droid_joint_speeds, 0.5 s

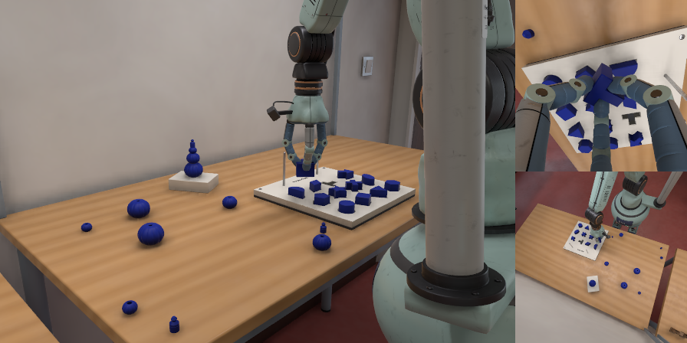R joints 18 13 127 5 33 22, 342 -112 114, 0 1 -100, 72 -69 -1, 16, tips 0 -17 147, 13 8 147, -13 8 146. Torso joints 276. Base. Camera -219 616 365, 67 -69 -29, -72 -70 0

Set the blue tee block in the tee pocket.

[0.44, 0.35, -0.44, 0.10, 0.13, 0.78, 0.99, 0.000, 0.000, 0.000, 0.000, 0.000, 0.000, 0.000, 0.000, 0.000, 0.000, 0.000, 0.000, 0.000]
